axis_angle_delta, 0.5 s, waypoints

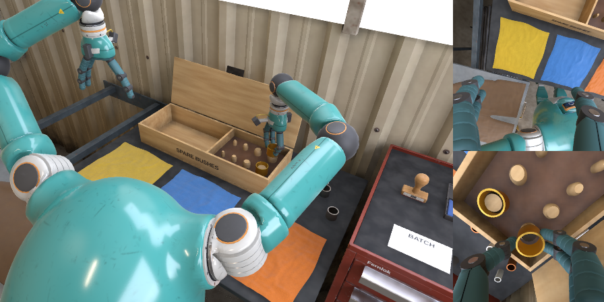R 609 -189 109, 0 0 -100, 81 58 0, 33, tips 0 -24 145, 12 25 146, -12 27 147. L 364 246 361, 0 0 -100, 0 -100 0, 126, tips 0 75 145, 12 -74 147, -12 -74 147. Base. Camera -280 -339 789, 74 27 -62, 36 -93 2

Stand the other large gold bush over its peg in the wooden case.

right position: -0.1 -0.2 -0.8; gripper: 1.8; thumb: 0.0 1.4 -0.5; index: 0.0 -0.9 -0.3; middle: 0.0 -1.3 -0.3
left position: 0.0 0.0 0.0
base: 0.0 0.0 0.0
